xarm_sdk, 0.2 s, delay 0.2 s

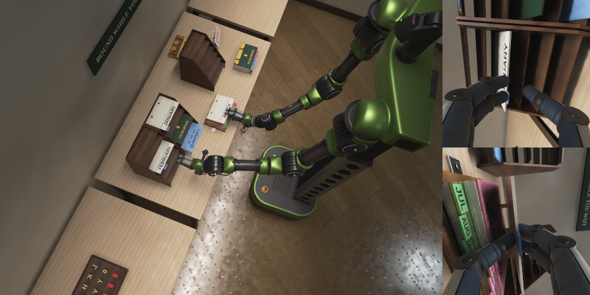R 548 -17 77, 100 -3 0, 0 0 100, 0, tips 0 -7 144, 12 8 147, -12 8 146. L 674 364 171, 91 -3 -42, -42 1 -91, 18, tips 0 18 145, 12 -17 146, -12 -17 146. Base. Camera 434 808 1723, 5 -35 -94, -94 -32 7
right.set_servo_cartesian([547.8, -16.7, 76.8, 90.1, 0.0, 88.2])
right.set_gripper_position(0)
right.move_thumb(0.0, -6.6, 144.5)
right.move_index(11.5, 7.7, 146.5)
right.move_middle(-11.5, 7.6, 146.0)
left.set_servo_cartesian([674.0, 364.0, 171.4, -115.1, 0.1, -91.9])
left.set_gripper_position(122)
left.move_thumb(0.0, 17.8, 145.2)
left.move_index(11.5, -17.4, 146.3)
left.move_middle(-11.5, -17.1, 146.2)
base.move(0.0, 0.0, 0.0)

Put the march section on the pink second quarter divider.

right.set_servo_cartesian([547.9, -17.1, 76.3, 93.8, 0.2, 88.2])
right.set_gripper_position(1)
right.move_thumb(0.0, 12.5, 134.3)
right.move_index(11.5, -11.1, 137.5)
right.move_middle(-11.5, -10.2, 136.3)
left.set_servo_cartesian([693.9, 362.5, 166.3, -115.1, 0.1, -91.9])
left.set_gripper_position(125)
left.move_thumb(0.0, 17.5, 145.2)
left.move_index(11.5, -17.3, 146.4)
left.move_middle(-11.5, -17.3, 146.2)
base.move(-0.1, -0.1, 0.0)
